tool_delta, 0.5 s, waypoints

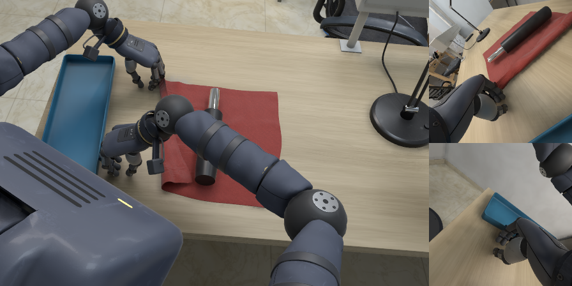R -143 800 501, -4 100 1, -100 -4 8, 12, tips 15 33 125, 21 60 125, 4 60 125, -13 61 122, -27 63 109. L -118 805 765, 3 100 0, -100 3 8, 10, tips 15 -35 124, 21 -60 125, 4 -60 125, -12 -61 121, -28 -63 109. Camera 821, 6 81 59, 100 -7 0

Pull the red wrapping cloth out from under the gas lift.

R500480467500500500527t500487500i500514500m500514500r500514500l500514500 L499477470500500500529t500516500i500486500m500486500r500486500l500486500
